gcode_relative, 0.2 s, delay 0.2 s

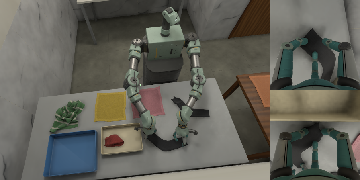R 676 -204 818, 7 1 -100, -86 50 -6, 43, tips 0 -30 146, 26 15 146, -25 15 146. L 763 26 823, 51 1 -86, 86 0 51, 47, tips 0 32 147, 27 -15 147, -27 -16 146. Base. Camera 956 -269 2029, -48 0 -88, 9 99 -5

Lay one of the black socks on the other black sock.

T1 G91 G1 X0.0 Y0.0 Z0.0 A0.0 B0.0 C0.0 S44.4
T2 G91 G1 X0.4 Y-0.1 Z-0.3 A0.0 B0.0 C0.0 S48.7
T2 M100 (index) 0.5 -1.7 -0.5
T2 M100 (middle) -0.9 -1.0 -0.1
